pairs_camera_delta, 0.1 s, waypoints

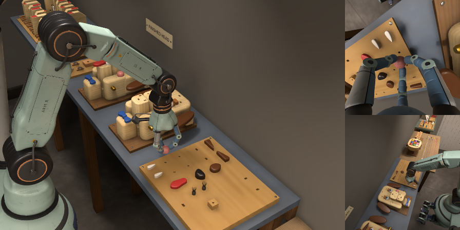R -29 106 1362, 2 84 55, 42 -50 75, 21, tips 0 -22 146, 11 6 146, -19 11 146. Base. Camera 957, 2 -80 -59

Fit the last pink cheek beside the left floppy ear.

position x=-11 y=-71 z=-1 rotation rx=+0.0 ry=-0.1 rz=+0.1 grip=-14 thumb thumb_x=+0 thumb_y=+11 thumb_z=-5 index index_x=-15 index_y=-8 index_z=-9 middle middle_x=+15 middle_y=-9 middle_z=-7 | base forward=+0 left=+0 turn_left=+0.0
